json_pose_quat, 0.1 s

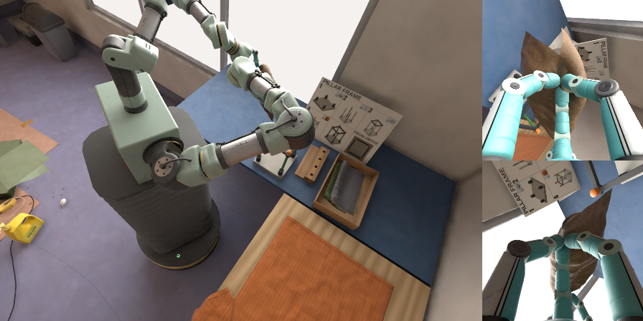R 529 -33 1189, 71 5 -71, -57 64 -52, 1, tips 0 -7 145, 9 6 144, -7 4 144. L 552 138 1190, 70 -10 -71, 68 40 61, 5, tips 0 7 145, 10 -7 144, -11 -7 144. Base. Camera 4 -598 1875, 31 43 -85, 87 -49 7
{"right": {"position": [0.529, -0.033, 1.189], "rotation": [0.356, -0.402, 0.832, -0.141], "gripper": 0.001, "thumb": [0.000, -0.007, 0.145], "index": [0.009, 0.006, 0.144], "middle": [-0.007, 0.004, 0.144]}, "left": {"position": [0.552, 0.138, 1.190], "rotation": [0.341, 0.519, 0.765, 0.169], "gripper": 0.005, "thumb": [0.000, 0.007, 0.145], "index": [0.010, -0.007, 0.144], "middle": [-0.011, -0.007, 0.144]}, "base": [0.000, 0.000, 0.000]}

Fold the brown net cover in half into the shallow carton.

{"right": {"position": [0.528, -0.033, 1.189], "rotation": [0.356, -0.402, 0.832, -0.143], "gripper": 0.000, "thumb": [0.000, -0.003, 0.143], "index": [0.005, 0.003, 0.142], "middle": [-0.004, 0.002, 0.142]}, "left": {"position": [0.551, 0.138, 1.190], "rotation": [0.342, 0.519, 0.765, 0.168], "gripper": 0.000, "thumb": [0.000, 0.004, 0.144], "index": [0.008, -0.005, 0.143], "middle": [-0.009, -0.005, 0.142]}, "base": [-0.003, -0.017, -0.068]}
